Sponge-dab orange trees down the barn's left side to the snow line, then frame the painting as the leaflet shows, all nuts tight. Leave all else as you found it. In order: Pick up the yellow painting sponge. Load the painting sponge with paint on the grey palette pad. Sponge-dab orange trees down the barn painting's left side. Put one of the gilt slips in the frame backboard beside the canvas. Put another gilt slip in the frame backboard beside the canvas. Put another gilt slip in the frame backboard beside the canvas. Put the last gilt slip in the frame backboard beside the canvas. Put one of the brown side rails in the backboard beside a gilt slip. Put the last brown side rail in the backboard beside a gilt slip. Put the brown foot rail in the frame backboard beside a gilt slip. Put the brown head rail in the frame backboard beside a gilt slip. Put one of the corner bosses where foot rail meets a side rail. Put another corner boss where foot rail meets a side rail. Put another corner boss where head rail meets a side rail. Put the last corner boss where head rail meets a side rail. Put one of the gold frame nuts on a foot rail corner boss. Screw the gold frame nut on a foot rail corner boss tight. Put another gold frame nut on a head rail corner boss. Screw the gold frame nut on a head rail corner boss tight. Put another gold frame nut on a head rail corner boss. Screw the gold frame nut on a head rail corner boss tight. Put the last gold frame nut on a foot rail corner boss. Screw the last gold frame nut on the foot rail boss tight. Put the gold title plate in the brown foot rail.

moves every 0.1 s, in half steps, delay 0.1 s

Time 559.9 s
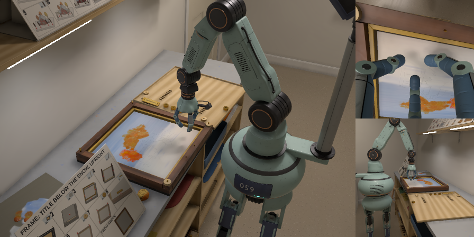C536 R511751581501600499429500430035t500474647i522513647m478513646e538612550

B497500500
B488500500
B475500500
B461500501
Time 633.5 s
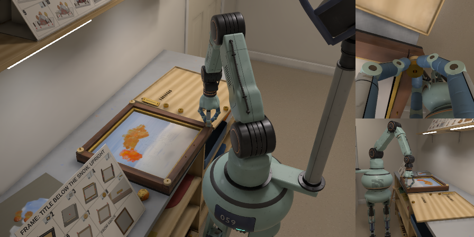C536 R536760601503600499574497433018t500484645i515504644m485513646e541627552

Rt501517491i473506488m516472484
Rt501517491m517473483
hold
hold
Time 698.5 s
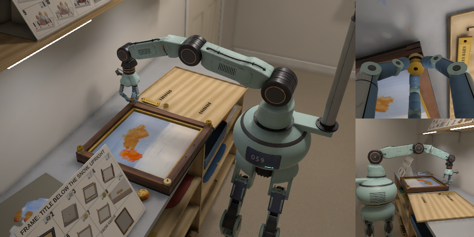C536 R443759646503600499598498520020t500483645i517509646m484509645e515674607

R500500500502566499500
R500500500502524499500
hold
hold
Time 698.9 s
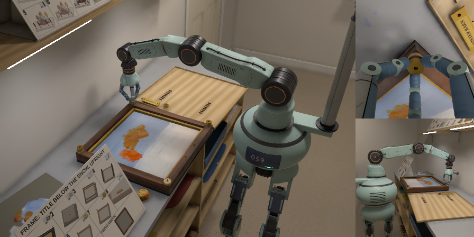C536 R443759646503600500598497479020t500483645i518509646m485509646e515674607

Rt500505498i490495496m507496497
Rt500502499i496498499m503499499
Rt500499500i501500500m499500500
Rt500497500i503502500m497501500
Rt500497500m497501500
hold
Rt500498500m498501500
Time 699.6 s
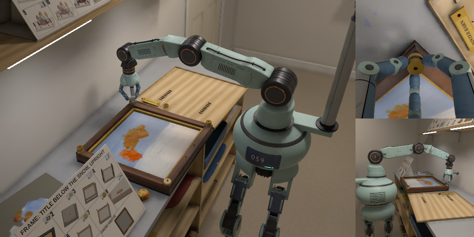C536 R443759646503600500598497479028t500479646i521511646m481511646e515674607

Rt500498500i500501500m498501500
R500500500498492501500t500498501i500501500m498501500
R501500502498452501500t500498501
R501500502498408501500
R502500499498390501500
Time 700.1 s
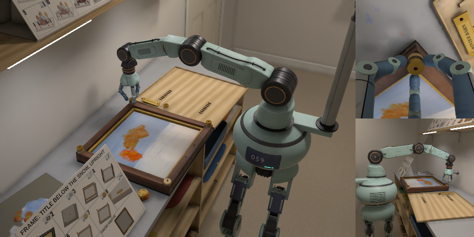C536 R443759647503600499600497495031t500477646i521512646m480512646e515674607

R502500499498386501500
R500500500498384501500
R498500501498386501500
R500500500498388501500
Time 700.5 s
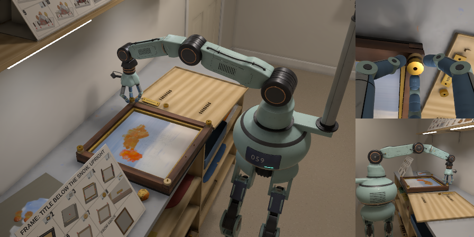C536 R443759647503600500568498573031t500476646i521512646m479512646e515673607

R500500500498388501500
R500500500498386501500
R500500500497384499500
R500500500497386499500
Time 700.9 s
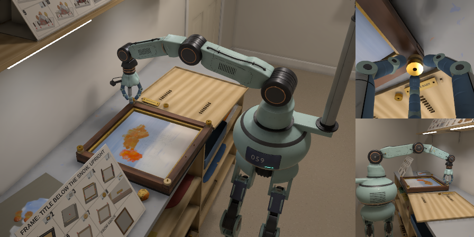C536 R443759647502600500488500599032t500476646i521512646m479512646e516672607

R500500500498386501500
R500500500496388502500
R500500500497386499500
R501500502498386501500
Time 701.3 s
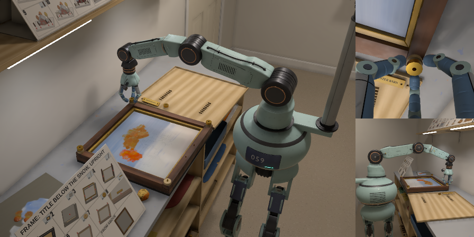C536 R443759646502600499416502555032t500476646i521512646m479512646e516673607

R500500500498384501500
R500500500498384501500
R500500500498386501500
R500500500498386501500
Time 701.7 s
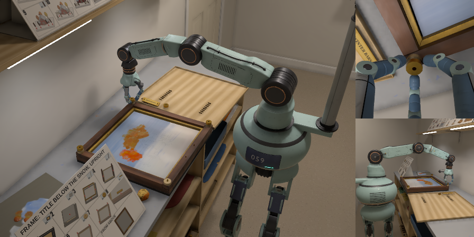C536 R443759647502600500404502471032t500476646i521512646m479512646e516673607

R500500500498386501500
R500500500498386501500
R500500500498386501500
R500500500498386501500
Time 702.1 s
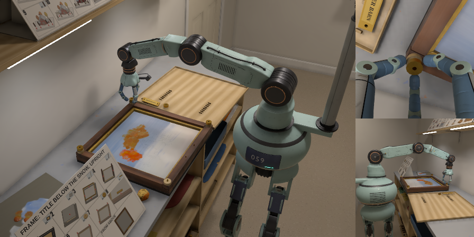C536 R443759647502600499461500408032t500476646i521512646m479512646e516673607

R500500500498386501500
R500500500500386500500
R500500500500394500500
R500500500498436501500
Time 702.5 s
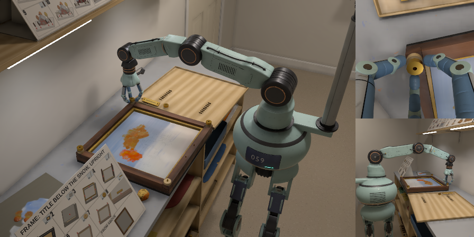C536 R443759647502600500546499411032t500476646i521512646m479512646e515673607

R500500500498478501500
R500500500500496500500
hold
Rt500505500i496498500m503498500
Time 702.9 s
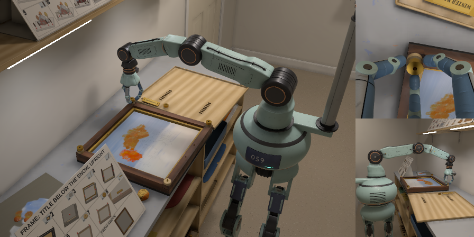C536 R443759647502600499570498428032t500476646i521512646m479512646e516673607

hold
Rt500505500i496498500m503498500
Ri497498500m504498500
Rt500502499i497498498m502499499
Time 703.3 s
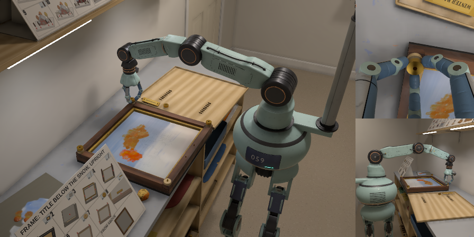C536 R443759647502600499570498428024t500481647i518510647m482510646e516673607

Rt500505497i493496496m506497497
R500500500500508500500t500507497i491495496m507496497
R500502500502548499500m507496497
R500504500502592499500m506496497
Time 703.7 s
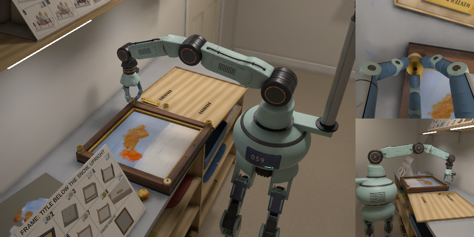C536 R443759647503600500557498418021t500482646i517509646m484510646e515673607

R500504500502610499500i492495496
R500504500502614499500t500507497i490495495m507495496
R502504499502616499500t500508497i489494495m508494496
R502502499502614499500t500509496i488494494
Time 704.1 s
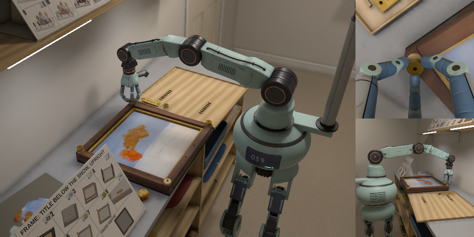C536 R443759647502600500486500401021t500482646i517509646m484509645e515674607

R500502500502616499500m509494496
R500502500502614499500i489494495
R500502500502614499500
R499502498502614499500
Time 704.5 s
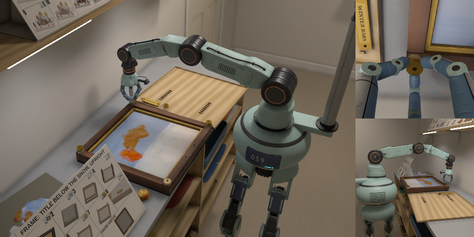C536 R443759647502600500415502447021t500482646i516509646m484509645e515673607

R499502498502616499500
R499502498502614499500
R500502500502616499500
R500502500502616499500
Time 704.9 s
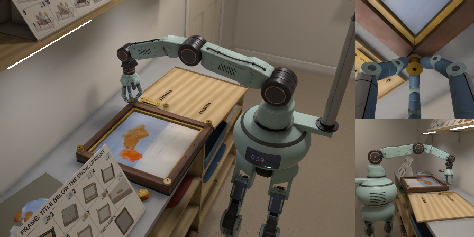C536 R443759647503600500405503531021t500482646i516509646m483509646e515674607

R499502498502614499500
R499502498502614499500
R499502498502612499500
R499502498503614501500
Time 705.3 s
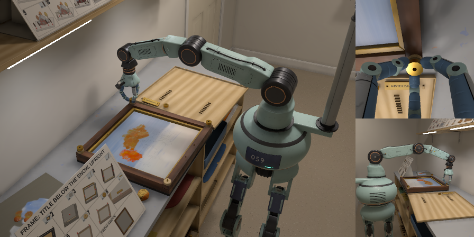C536 R443759647503600499464502593021t500482646i516509646m483509646e515674607

R500502500503614501500i491493495m510494495
R500502500502614499500
R499502498502616499500
R499502498502616499500
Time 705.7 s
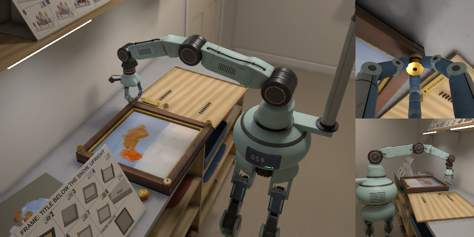C536 R443759647502600499548499588021t500482646i516509646m484510646e516673607

R498502501502614499500
R498502501502616499500i489493495m508492495
R500502500502616499500
R500500500502606499500
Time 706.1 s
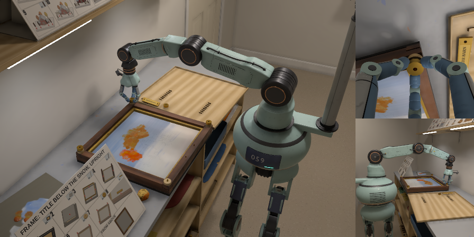C536 R443759647502600499598498519021t500482646i517509646m484509645e515673607

R500500500502566499500
R500502500502522499500
Rt500507497i491495496m507495497
Rt500505498i493496497m505496498
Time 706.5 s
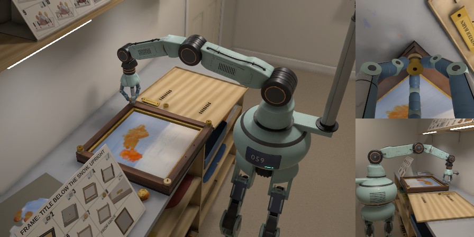C536 R443759647502600500598498479021t500482646i517509646m484509645e515673607

Ri494497498m504496498
Rt500502499i498499499m502499499
Rt500499500i501500500m499500500
Rt500497500i503501500m497501500
Rt500497500i503501500m497501500
Ri502501500
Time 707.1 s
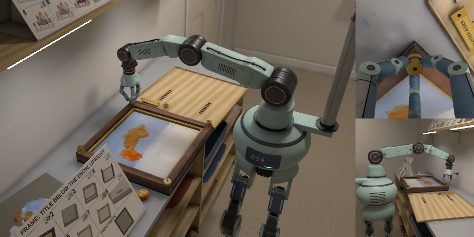C536 R443760647503600500598497479025t500480646i518510646m482510646e515673607

Rt500498500i501501500m499501500
Rt500498500i501501500
R500498500500492500500i501501500m499501500
R500498500498452501500
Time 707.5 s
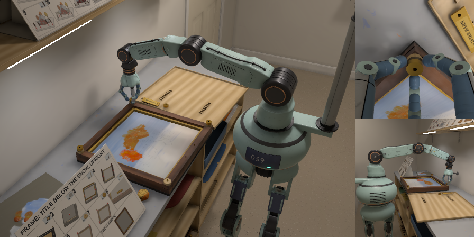C536 R443760647503600500598497479030t500477646i520511646m480511646e515673607

R500500500498408501500t500499500m499501500
R500500500498390501500i500501500m499501500
R500500500498388501500m499501500
R500500500498386501500m500500501
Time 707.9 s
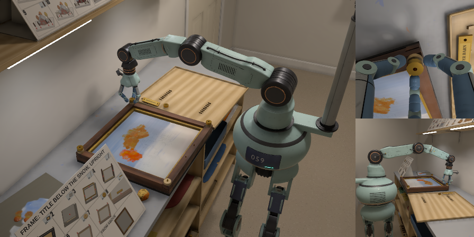C536 R443759647502600500593498536032t500476646i521512646m479512646e515673607

R500500500498384501500
R500500500497386499500
R500500500497386499500
R500502500498386501500
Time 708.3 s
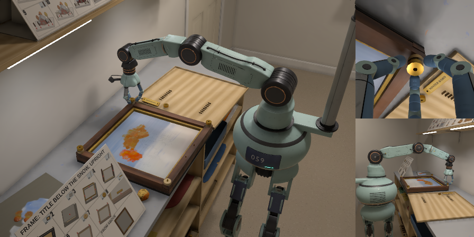C536 R443759647503600500532499595032t500476646i521512646m479512647e515673607

R500500500496386502500
R500500500498386501500
R500500500498388501500
R500500500497388499500
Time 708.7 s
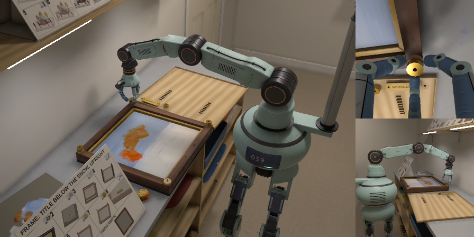C536 R443760647502600500447501585032t500476646i521512646m479512647e515673607

R500500500497384499500
R500500500498386501500
R500500500498386501500
R500500500498388501500
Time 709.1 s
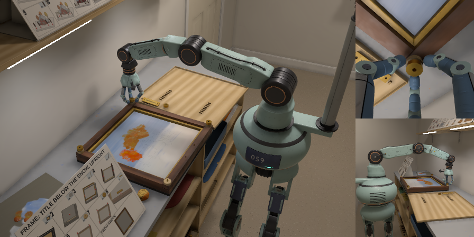C536 R443760647502600500401502514032t500476646i521512646m479512647e515673607

R500500500498386501500
R500500500498384501500
R500500500498386501500
R500500500497388499500
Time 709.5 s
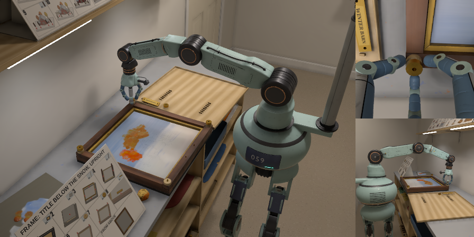C536 R443760647502600500426501433032t500476646i521512646m479512647e516673607

R500500500498384501500
R500500500498386501500
R500500500498386501500
R500500500498386501500
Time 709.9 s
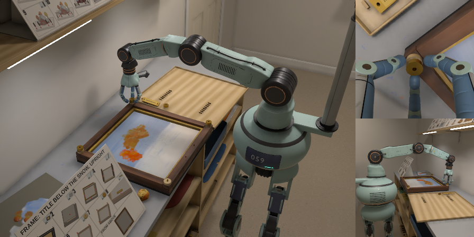C536 R443759647502600499504499400032t500476646i521512646m479512647e515673607

R500500500498394501500
R500500500500436500500
R500500500500478500500
hold
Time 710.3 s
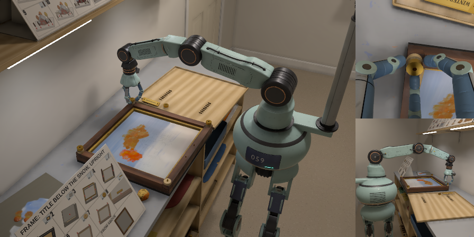C536 R443760647503600500569498428032t500476646i521512646m479512647e515673607

hold
Rt500504500i496498500m505497500
hold
Rt500504500i496498500m505497499
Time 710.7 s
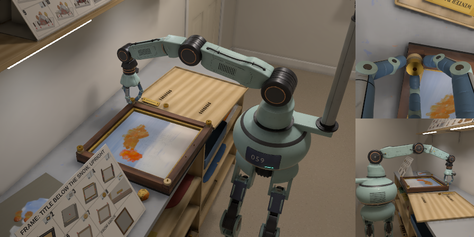C536 R443760647503600500570498428028t500478646i519511646m481511647e515673607

Rt500504500i497498500
Rt500502499i497498498m504498498
Rt500505498i493495496m508495496
R500500500500508500500t500507496i490494494m511494494
R500500500500548500500i490494495
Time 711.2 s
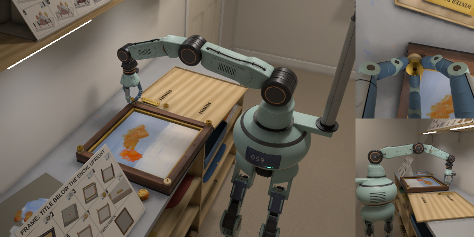C536 R443760646503600499568498426021t500481646i517510646m485509646e515673607

R500500500502592499500m510494495
R500500500502610499500t500507497m509493495
R500500500502616499500i489495495
R501500502502616499500m509493495
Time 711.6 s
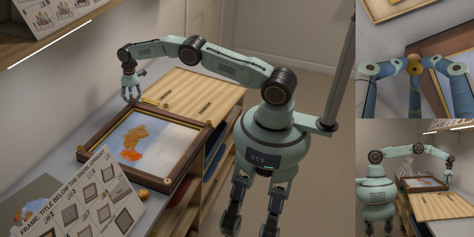C536 R443760646502600499509499400021t500481645i517509645m486509645e515673607

R501500502502616499500
R502500499502616499500
R502500499502616499500
R502500499502616499500
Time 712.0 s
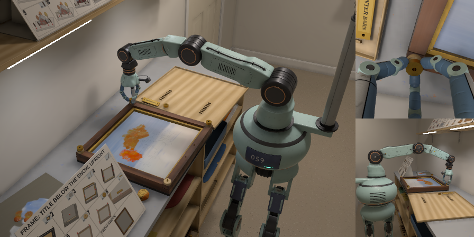C536 R443760647502600499421501438020t500481645i516510645m485509646e515673607

R502500499502614499500
R502500499502614499500
R502500499501614497500i491494496m510493495
R502500499501614497500
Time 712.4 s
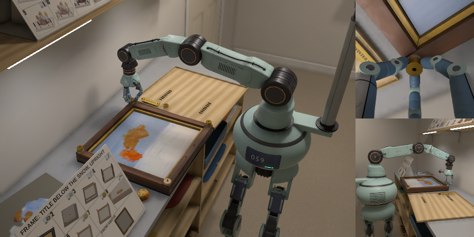C536 R443760647502600500401502511021t500481645i516510645m485509646e516673607

R502500499502614499500
R501500497502614499500
R501500497502614499500
R501500497502612499500
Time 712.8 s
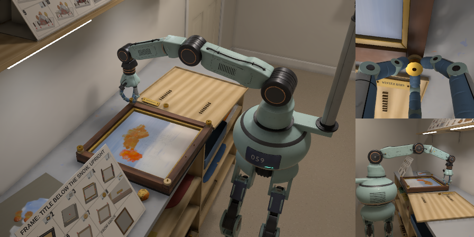C536 R443760647502600499444502583021t500481645i516510646m485509646e515674607

R501500497502614499500m510491495
R499500498502614499500
R499500498502614499500
R498500496502616499500
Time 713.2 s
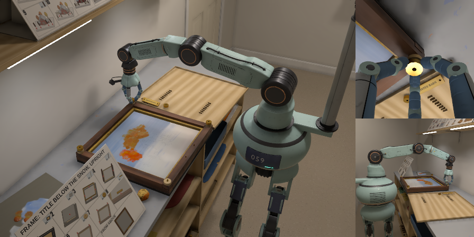C536 R444760647503600499527500596020t500481645i516509646m485509646e515674607

R498500496502614499500
R499500498502614499500
R499500498502614499500
R497500499504616498500
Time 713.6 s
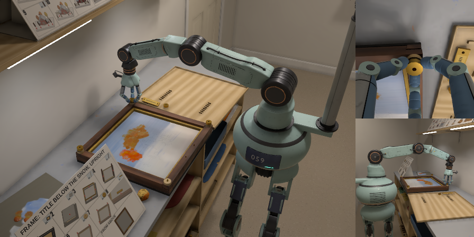C536 R444760647503600499591498541020t500481645i516509646m485509646e515674607

R497500499504606498500
R497500499503566501500
R497500499501522502500
hold
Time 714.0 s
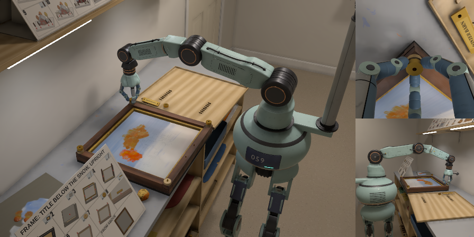C536 R444760647502600500598497479021t500481645i516510646m485509646e515673607

hold
Rt500504499i495497498m505495498
Rt500499500i499500500m501500500
Rt500498500i502501500m498501500
R500500500t500497500i503501500m497501500
R500500500
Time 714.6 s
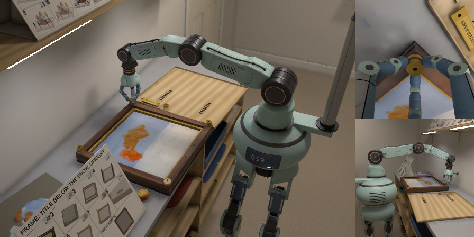C536 R443760647502600500598498479024t500479646i518511646m484510647e515673607

Rt500499500
Ri501501500m497502500
Rt500499501i501501500
R500500500500474500500t500498501i501501500
R500500500498428501500
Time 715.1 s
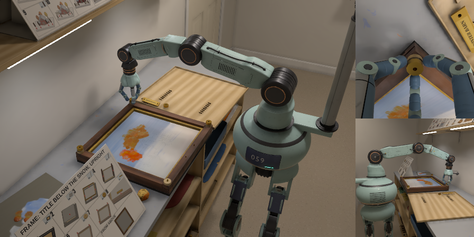C536 R443760647502600500599498487031t500477646i520512646m480512647e515673607

R500500500497396499500i501500500m499500500
R500500500498388501500
R500500500498386501500
R500500500498386501500
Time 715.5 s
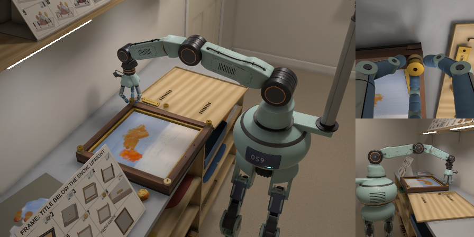C536 R443760646502600500583498556032t500476647i521512646m479512647e515673607

R500502500498386501500
R500500500498386501500
R500500500497386499500
R500500500497386499500
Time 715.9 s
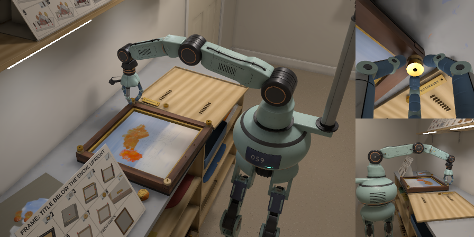C536 R443760646502600500510500599032t500476647i521512646m479512647e515673607

R500500500498386501500
R500498500496386502500
R500500500498384501500
R501502502498386501500
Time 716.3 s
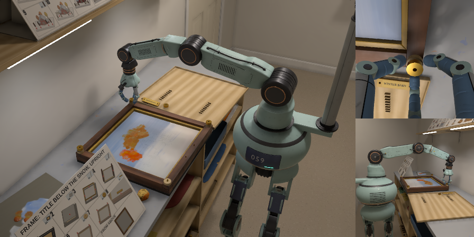C536 R443760647502600499430502572032t500476647i521512646m479512647e515673607

R500500500497388499500
R500500500497388499500
R500500500498386501500
R500500500498386501500
